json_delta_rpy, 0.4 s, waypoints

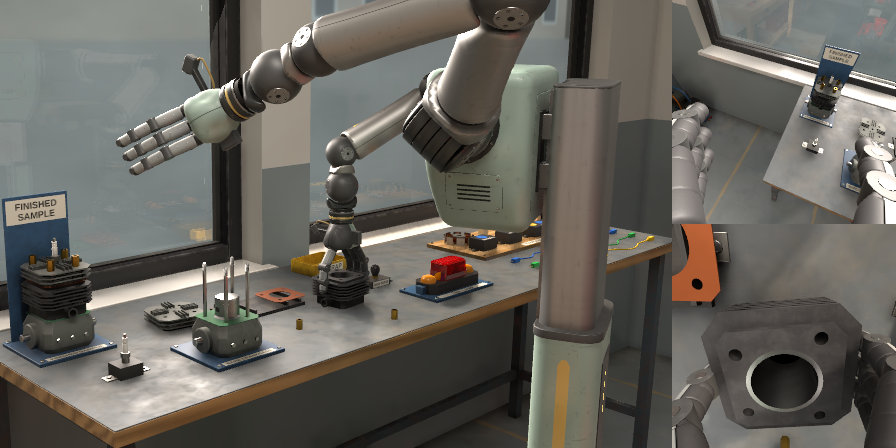R 475 -340 53, 0 0 -100, -31 -95 0, 106, tips 0 -62 146, 23 62 147, 0 62 147, -23 62 147. L 471 421 468, 86 -7 -50, -8 -100 0, 126, tips 0 76 145, 23 -74 147, 0 -74 147, -23 -74 147. Base. Camera -298 1612 661, 36 -91 -22, -93 -38 1

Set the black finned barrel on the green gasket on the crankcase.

{"right": {"position": {"x": -5.0, "y": 71.6, "z": 112.6}, "rotation": {"roll": -0.3, "pitch": -0.2, "yaw": 23.4}, "grip": 0.72, "thumb": {"thumb_x": 0.0, "thumb_y": 28.3, "thumb_z": 1.5}, "index": {"index_x": 0.0, "index_y": -18.0, "index_z": 1.7}, "middle": {"middle_x": 0.0, "middle_y": -17.9, "middle_z": 2.1}, "ring": {"ring_x": 0.0, "ring_y": -18.0, "ring_z": 1.7}}, "left": {"position": {"x": -0.8, "y": 0.4, "z": 0.5}, "rotation": {"roll": 0.0, "pitch": -0.1, "yaw": 0.0}}}
